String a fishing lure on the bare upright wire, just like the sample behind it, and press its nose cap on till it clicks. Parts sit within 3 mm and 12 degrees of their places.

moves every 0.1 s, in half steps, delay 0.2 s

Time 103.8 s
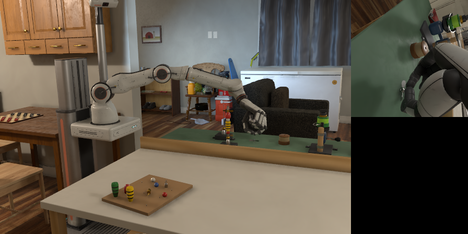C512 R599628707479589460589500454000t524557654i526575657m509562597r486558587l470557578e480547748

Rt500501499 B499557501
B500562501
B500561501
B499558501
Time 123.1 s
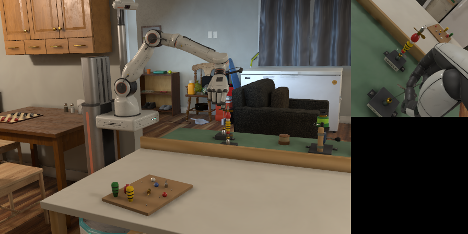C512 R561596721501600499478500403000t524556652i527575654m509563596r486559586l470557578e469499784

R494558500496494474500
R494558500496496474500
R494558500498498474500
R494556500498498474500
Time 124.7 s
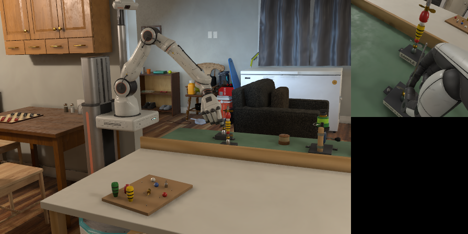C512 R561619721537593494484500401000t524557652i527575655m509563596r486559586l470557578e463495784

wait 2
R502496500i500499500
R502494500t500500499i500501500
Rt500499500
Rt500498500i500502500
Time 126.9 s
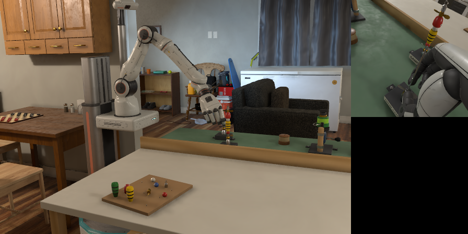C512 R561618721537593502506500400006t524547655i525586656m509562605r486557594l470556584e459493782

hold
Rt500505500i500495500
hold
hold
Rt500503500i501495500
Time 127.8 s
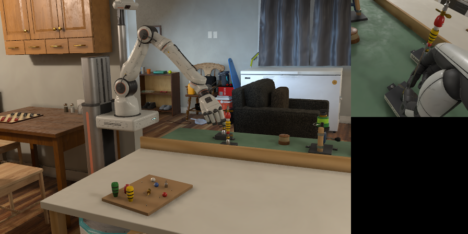C512 R561619721538593503508500400000t525553655i526579657m509562605r486557594l470556584e458493782

Rt501504497i501494496m500500496r500500496l500500497
Rt501506496i501492495m500499495l501500496
Rm500500495r500500496
Rt501508496m500500495r500500496l501501496
R498498502500504500500i502492496m500500496r500500496
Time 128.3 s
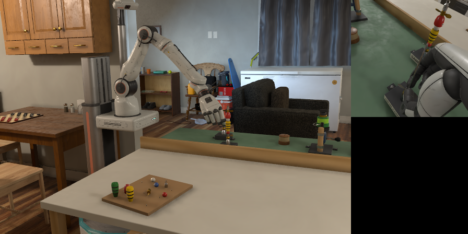C512 R561619721538593503508500400000t525553655i526579657m509562602r486557591l470556582e458493782

R498498502500514500500m500500496r500500496l501501497
R498498502500520500500m500500496r499501496l500501497
R498498502498524500500
R498498502498524500500m500500496r499501496l500501497
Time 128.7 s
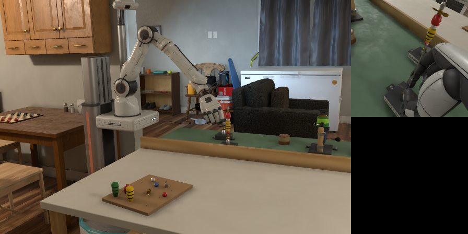C512 R561619721538593501502500400000t525553655i527579657m509562596r487557586l470557577e459493782

R500498502500524500500m500500496r500501497l500501497
R500498502500522500500
R498498502500522500500m500502498r500502498l500501498
R498498500500524500500
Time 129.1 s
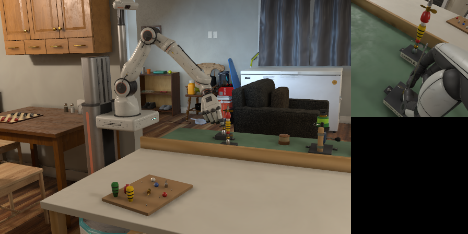C512 R561619721537593495486500401000t524553655i527579657m509562591r486557582l469558574e463495784

R498498500500524500500
R498498500500518500500m500500499r499502499
R498498500
hold
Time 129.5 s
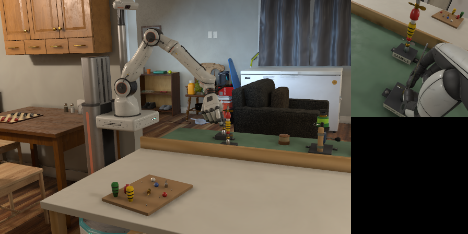C512 R561619721536593487468500405000t524553655i527579657m509564589r486559580l469559572e466497785

hold
R498496498t500504498i500496498
Rt500501500i500500501
R498494498t500499500i500501500
R498492500t500498500i500502500
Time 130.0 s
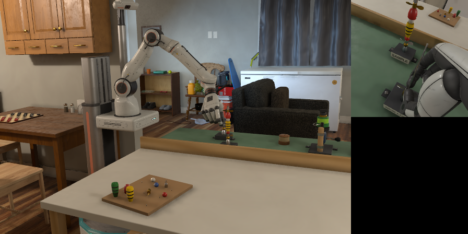C512 R561619721535593487466500406000t524553655i526579657m509564589r485560579l469559572e467497785

R498490500t500497500i500503500
R496486500t500494500i499507500m500499506r500499502l500499502
R486474498t500490500i498511499m500498510r500497509l501497507
R472460494t500493500m500497511r500499507l501498505
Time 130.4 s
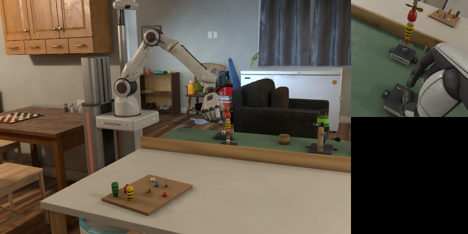C512 R561617721535593487466500406001t524550655i526581657m509564589r485560579l469559572e467497785

R458448474502496502500m499500509r500499504l502496505
R452448448502490506500i500501500m499500506r500500503l501498504
R452458420502484508500m500501504l501498504
R456474404504482510500m500500503r500500503
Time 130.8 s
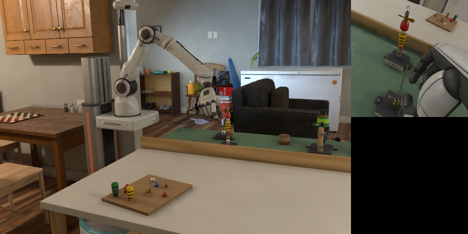C512 R555608717535593488468500405013t524542655i525591656m509561602r486558587l470555579e460493786

R462488394504478510500r500500503l501500502
R468496394502476512500r500500503l500501502
R470504394500476512500r500500503
R474508392498474512500r500499502l500501502
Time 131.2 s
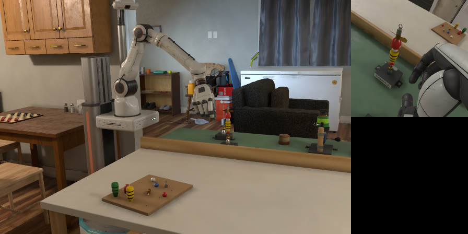C512 R545604697529596496483501401013t524542655i525591657m509561605r486558591l470554583e452490780

R476514392498474514500
R478516392498474514500
R480520392498474512500
R480522394496474512500
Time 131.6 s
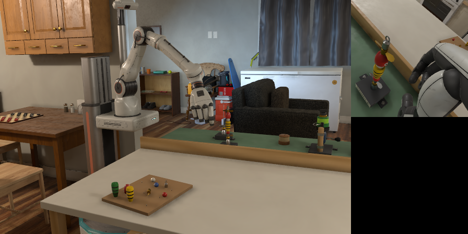C512 R540607674518598501503501400012t524542655i525591657m509561605r486557594l470555585e454495769

R482524396494474512500
R482528394494476510500
R484534394494478510500
R484536398494480508500
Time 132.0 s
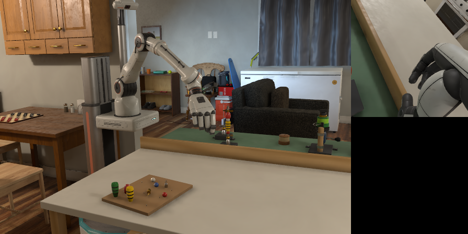C512 R535612651508600503523501403012t524542655i525591657m509561605r486557594l470556585e457504755

R484540406494482506500
R484540412496486504500
R488536434496492502500
R492528460
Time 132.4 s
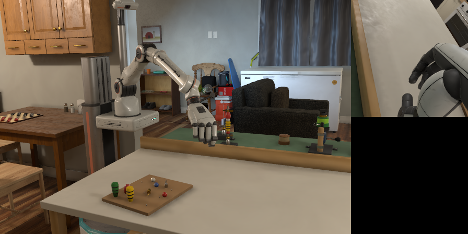C512 R531620629501600501537501407012t524542655i525591657m509561605r486557594l470556585e459518740

R498514484
hold
hold
hold
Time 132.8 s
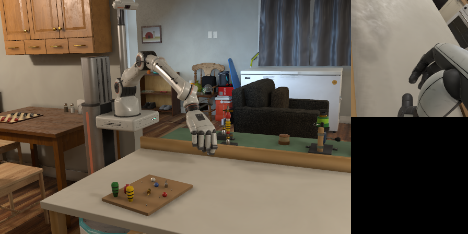C512 R529625620500600501540500408012t524542655i525591657m509561605r486557594l470556585e460528733

R500500504
B500499500
B500494500
B500486500
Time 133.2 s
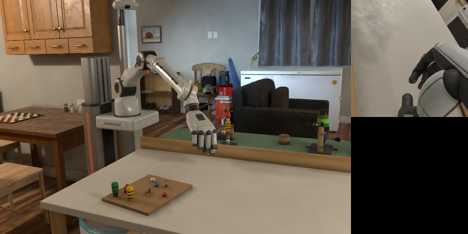C512 R529625621500600500539500408012t524542655i525591657m509561605r486557594l470556585e460528733

B500476500
B500466500
B501457501
B501450501
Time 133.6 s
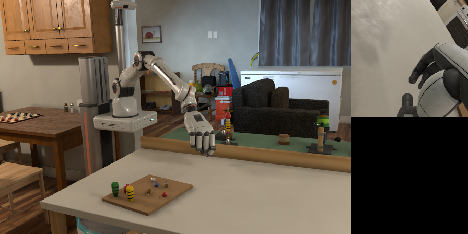C512 R526625614500600499539499408012t524542655i525591657m509561605r486557594l470556585e457528728

B501444500
B500438500
B500434500
B500432500
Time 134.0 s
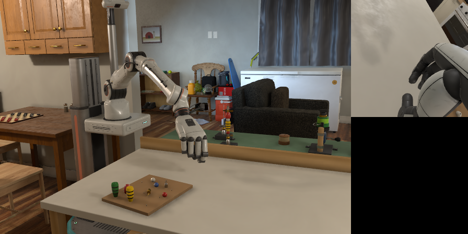C512 R516625594500600500539500408012t524542655i525591657m509561605r486557594l470556585e448528709

B501432500
B501432501
B501433501
B500438500
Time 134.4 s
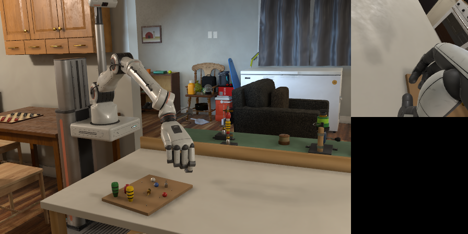C512 R504625572500600500539500408012t524542655i525591657m509561605r486557594l470556585e434528684

B500444500
B500450500
B501457500
B501465500
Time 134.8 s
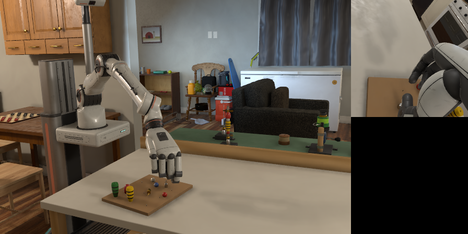C512 R490625545500600500540500408012t524542655i525591657m509561605r486557594l470556585e422528660

B500475500
B500484500
hold
hold
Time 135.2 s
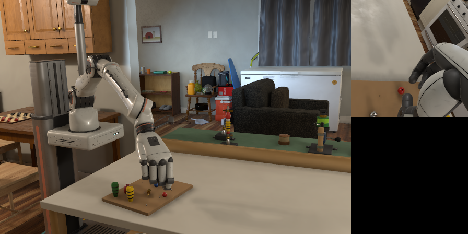C512 R484625533500600500540500408012t524542655i525591657m509561605r486557594l470556585e415528646

hold
hold
hold
hold
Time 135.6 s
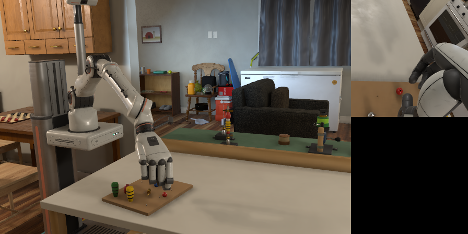C512 R484625533500600500540500408012t524542655i525591657m509561605r486557594l470556585e414528644

hold
R504512504
R510526504
R510532504
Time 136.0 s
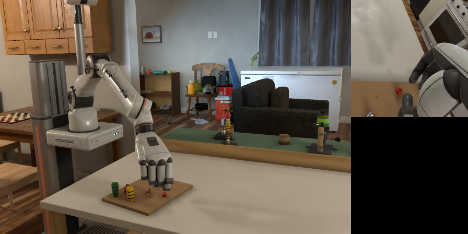C512 R484625532500600500540500408012t524542655i525591657m509561605r486557594l470556585e414528644

R506526502
R502522502
R500514502
R500504502
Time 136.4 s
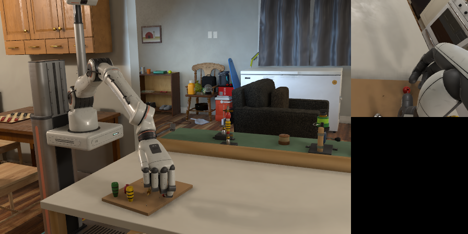C512 R485631533500600500540500408012t524542655i525591657m509561605r486557594l470556585e416531643

R498500502
hold
hold
hold
hold
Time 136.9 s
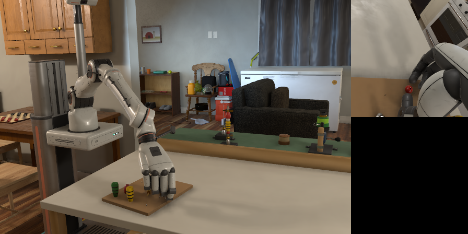C512 R486634533500600500540500408012t524542655i525591657m509561605r486557594l470556585e416532643

R500498504i499499500
hold
R500498504
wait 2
Rt501505500i501495500
hold
Rt500504500i500495500
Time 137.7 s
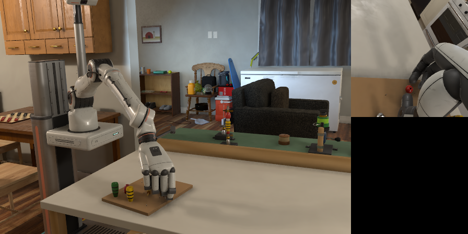C512 R486634533500600500540500408012t524542655i524591657m509561605r486557594l470556585e416532643

Rt500502500i500495500
R498498502t500502500i501495500
Rt500502500i501495500
Rt500503500i501495500
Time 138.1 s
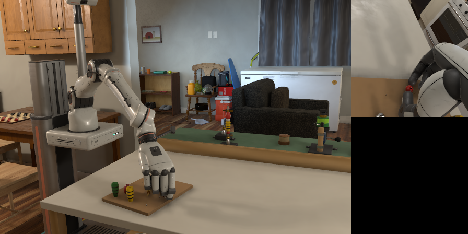C512 R486634533500600500540500408004t524547655i525586657m509561605r486557594l470556585e416532643

Rt500499499i500499499
Rt500502498i500498498m500500498r500501498l501500498
Ri500498498m500500495r500500496l501500496
Rt500503499i500497499r500500496
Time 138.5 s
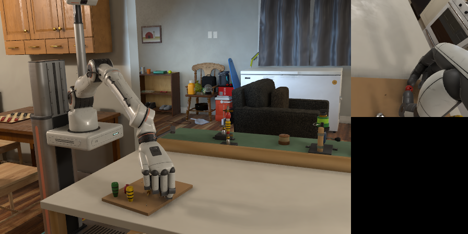C512 R486634533500600500540500408002t524548655i526583657m509561605r486557594l470556585e416532643

Rm500500495r500500496l501500496
Rm500500495r500500496l500501496
Rr500501496
Rt501503499m500501497r500501497l500501497
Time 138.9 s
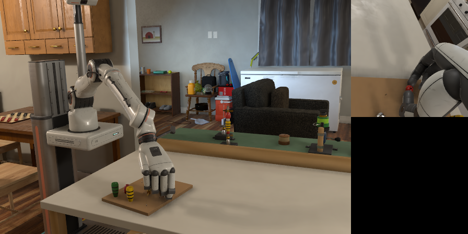C512 R486634533500600500540500408001t524549654i526582656m509562599r486557589l470556580e416532643

Rm500501498r500502498l500501498
hold
R500496502
R500492502
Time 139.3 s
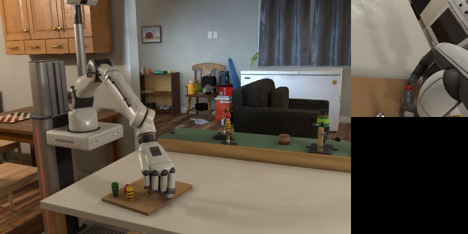C512 R486634533500600500540500408002t524549654i526582656m509562595r486558585l469557577e416532643

R498486502
R498480502
R498476502
R500480502
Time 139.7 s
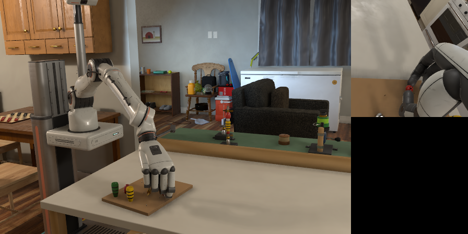C512 R486633533500600500540500408002t524549654i526582656m509562595r486559584l469558576e416532643

R500488502
hold
hold
R504486520
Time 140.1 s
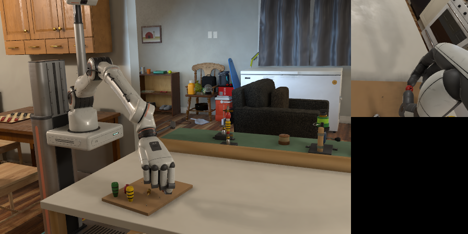C512 R486629533500600500540500408002t524549654i526582656m509562595r486559584l469558576e415530644

R512472540
R524458564
R530454582
R534450592
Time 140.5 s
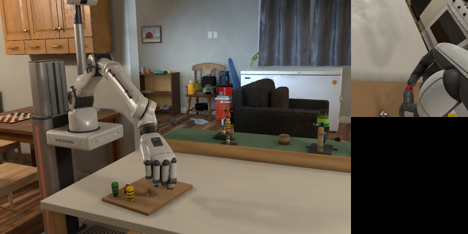C512 R488626538501600500540499408002t524549654i526582656m509562595r486559584l469558576e415526646

R534450594
R534454596
R534456598
R534456598
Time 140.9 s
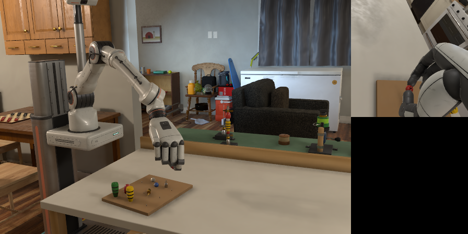C512 R495616557501600499539499408002t524549654i526582656m509562595r486559584l469558576e416513658

R536456598
R536458598
R536460598502498502500
R534462598
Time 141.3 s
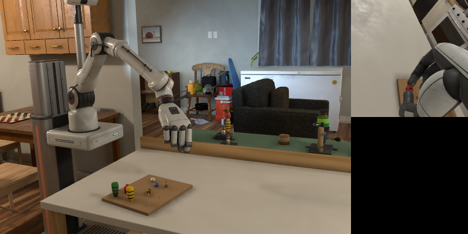C512 R503607578501600499539499408002t524549654i526582656m509562595r486559584l469558576e415504670

R534462598
R536462600
R536462598
R536464600
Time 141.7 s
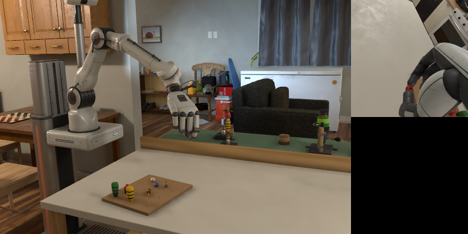C512 R510600596500600499540499408002t524549654i526582656m509562595r486559584l469558576e414497681

R536464600
R536466600
R536466600502498500500
R536468600
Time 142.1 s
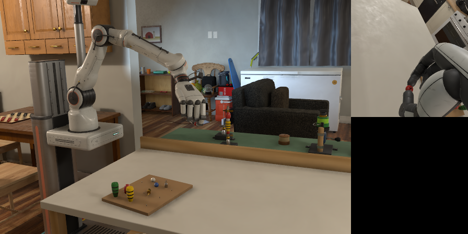C512 R518592617500600499540499408002t524549654i526582656m509562595r486559584l469558576e413494690

R536468598
R536470598
R536472600502498502500
R536472600
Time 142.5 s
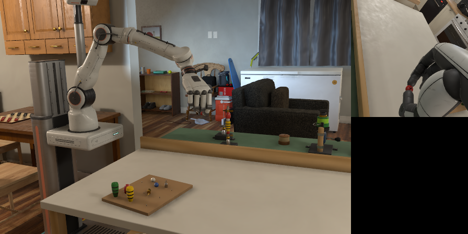C512 R528585641501600499541499409002t524549654i526582656m509562595r486559584l469558576e413493698

R538474602
R538476600
R536478600
R534480600
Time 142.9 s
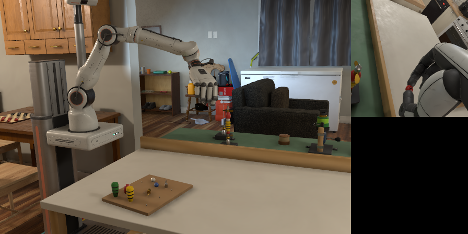C512 R536579663500600499541499409002t524549654i526582656m509562595r486559584l469558576e417494704

R536482600
R536486600502498500500
R536490602
R536496600
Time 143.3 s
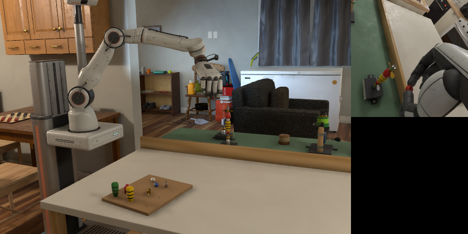C512 R543576682500600499541499409002t524549654i526582656m509562595r486559584l469558576e423497711

R536502600
R534512596
R530518586
R522520564
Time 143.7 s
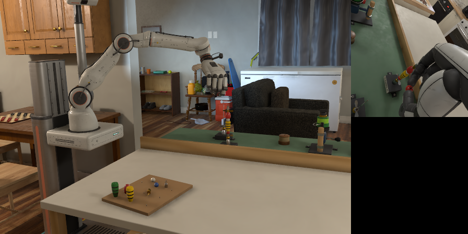C512 R552575704499600500542500409002t524549654i526582656m509562595r486559584l469558576e431504718

R512516540500498498500
R504508516
R500502504
R498498498
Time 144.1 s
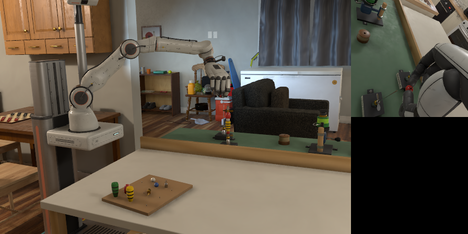C512 R558580719500600499542499409002t524549654i526582656m509562595r486559584l469558576e438512725

hold
hold
hold
R496498496
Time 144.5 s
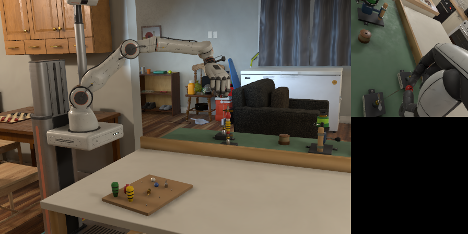C512 R558580719500600500543500409002t524549654i526582656m509562595r486559584l469558576e438512725

hold
hold
hold
R504502504
R512508508
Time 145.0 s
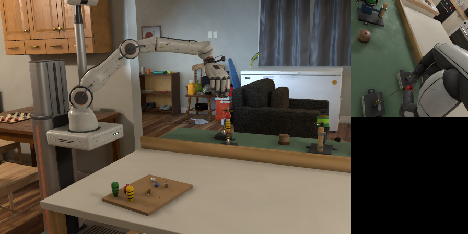C512 R558580719500600500542500409002t524549654i526582656m509562595r486559584l469558576e438512725

R512514508
R506516504
R500514502
R498512500
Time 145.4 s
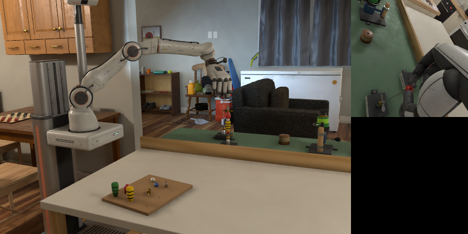C512 R560582720500600499542500409002t524549654i526582656m509562595r486559584l469558576e440515726

R498512500
R498510500
hold
R496500498
